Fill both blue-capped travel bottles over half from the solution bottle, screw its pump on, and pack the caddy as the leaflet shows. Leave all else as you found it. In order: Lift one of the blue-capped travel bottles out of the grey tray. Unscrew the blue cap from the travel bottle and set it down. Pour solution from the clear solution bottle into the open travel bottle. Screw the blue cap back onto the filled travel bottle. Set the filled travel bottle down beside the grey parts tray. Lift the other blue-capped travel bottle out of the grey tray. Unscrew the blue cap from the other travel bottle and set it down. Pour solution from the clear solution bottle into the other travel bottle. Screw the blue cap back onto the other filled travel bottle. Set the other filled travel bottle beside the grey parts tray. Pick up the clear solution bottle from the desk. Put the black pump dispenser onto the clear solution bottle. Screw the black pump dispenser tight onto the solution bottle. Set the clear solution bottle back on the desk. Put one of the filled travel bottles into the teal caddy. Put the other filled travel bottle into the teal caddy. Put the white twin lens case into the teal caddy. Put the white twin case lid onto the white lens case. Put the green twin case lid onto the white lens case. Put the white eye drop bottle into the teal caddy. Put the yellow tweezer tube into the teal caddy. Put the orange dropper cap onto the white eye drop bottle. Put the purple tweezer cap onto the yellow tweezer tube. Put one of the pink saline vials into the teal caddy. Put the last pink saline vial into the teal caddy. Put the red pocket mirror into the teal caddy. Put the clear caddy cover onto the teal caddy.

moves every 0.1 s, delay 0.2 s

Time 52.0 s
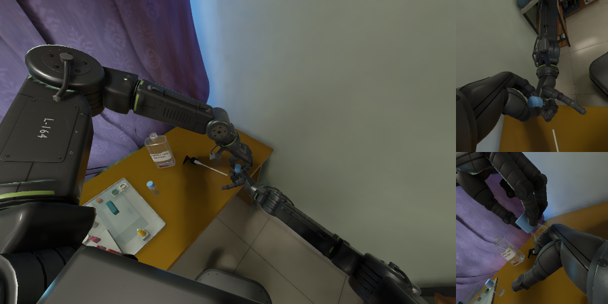C549 R497634334400507505505494600029t513488602i514528553m505531558r492527551l480533546e584617252 L509619333482598506402482497018t511475604i520445605m505444605r492466548l482466544e431536318 E514549

Rm499503492r500503495l503498497 L500499502497432496500t505484495r499499499l500499499
Rm501503492l501504499 L499499501497431496500
L499498501496431496500e519509506
L499498500496431496500e526502507
Rm501505496l500507504 L499499499496431497500e539483505
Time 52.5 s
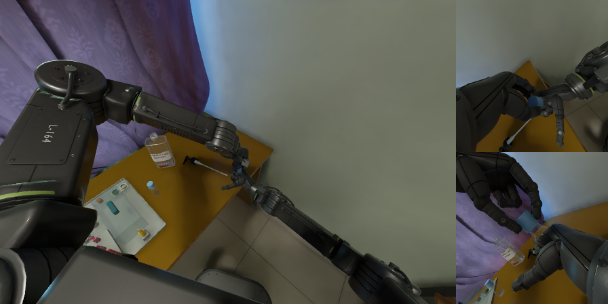C549 R497634334400507505505494600028t513488602i514528552m504530556r492527550l482528543e584617252 L509619333494599484450484415018t513475604i520445605m505444605r491465547l482465543e429542319 E514549

Rm501506497 L499499498496431497500e549468501
Rm501506497l500508503 L498499498496431498500e551464497
Rl500508502 L498498499496431498500e547470495
Rm500504494l502504500 L498498498496440498500e538479494
Rm499503492l504501498 L499499499498461499500t501484494i498508497r500499500
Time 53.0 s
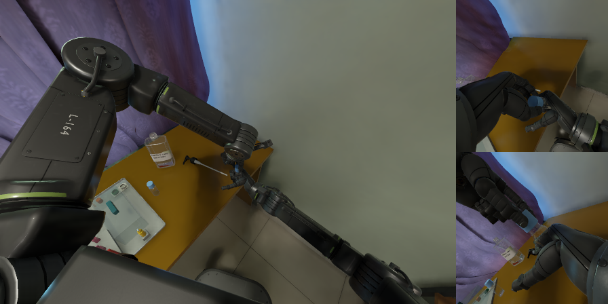C549 R497634334400507505505495600029t513488602i514528553m505532558r492527551l479534547e584617252 L509619333519597484547477415017t514475604i520445605m505445605r491465547l482465543e445534320 E514549

L499499499
hold
hold
hold
hold
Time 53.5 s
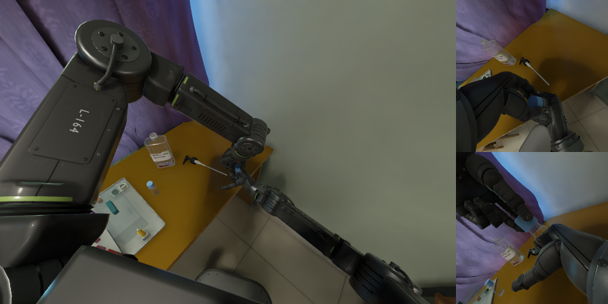C549 R497633334400507505505495600028t513488602i514528553m504531557r492527550l480533547e585616252 L509618333526596491579474445017t513475604i520445605m505445605r491464547l482465543e455529319 E514549

L500499499500499499500t502486496i499507498m500507498
L500499499501502498500t501494498i500503499m500503499
L500499499502520499500t500501500i500499500m500499500
L500499500502540501500t500501500e488493498
L501499500503555502500t500502500i500499500m500498500
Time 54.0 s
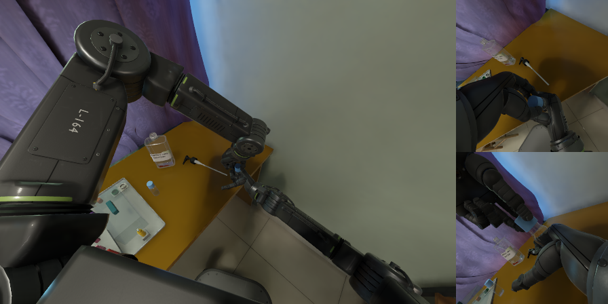C549 R497633334400507505505495600028t513488602i514528553m504531557r492527550l480533547e585616252 L509618333526596492578474443018t513475604i520444605m505444605r491464547l482465543e454529319 E514549

L501499500504561503500t499502500i500498500m500497500e471507502
L501499499505563503500t499503500i500497500m500497500e463515503
L501499499505563503500e459521503
L501499499505564502500t500503500i500499500r500501503l500501503
L501499499505564502500l500501502e465517498
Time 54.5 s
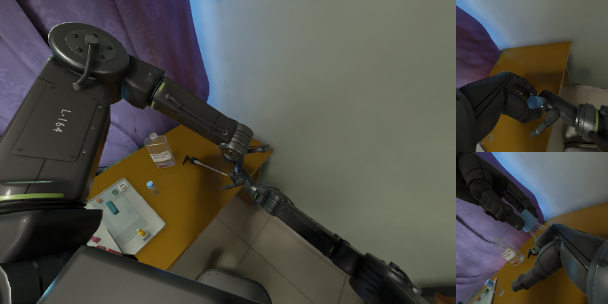C549 R497634334400507505505495600028t513488602i514528553m504531557r492527550l480533547e584616252 L509619333509598480509479403025t513479604i520440605m505441605r491464547l482465543e445530319 E514549

L502499498505564502500t500502500r500502506l501502505
L502499498505563503500r500500503l500500503e478514498
L501499498505563503500m501499500r500500503
L501500498505563502500r500500502l500500501
L501499498504563502500
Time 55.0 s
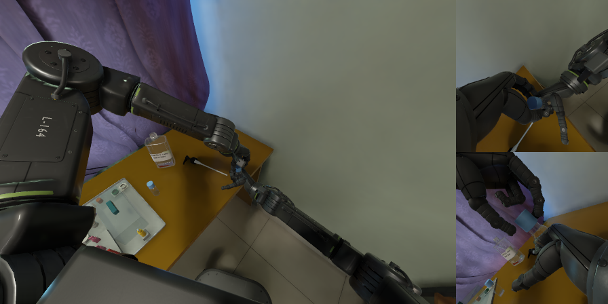C549 R497634334400507505505495600028t513488602i514528553m504531557r492527550l480533547e585616252 L509619333485599491418483445029t513481604i520440605m505440605r491465553l481466548e430536318 E514549

L501499498504563502500l500500501
L501499498504563503500r500500501l500500501
L500500497504564503500
L499500497504564503500e514524507
L499499497504565503500
